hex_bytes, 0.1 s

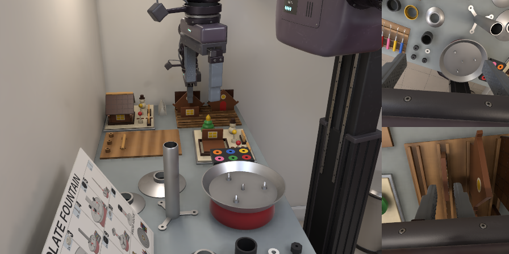R -7 564 1446, 0 100 0, -10 0 99, 24. L 20 239 687, 0 100 0, -36 0 93, 110. Base. Camera 665, 0 43 90, 100 0 0

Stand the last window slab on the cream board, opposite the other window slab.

80280481B800800800C8E800800800800800800000800800800
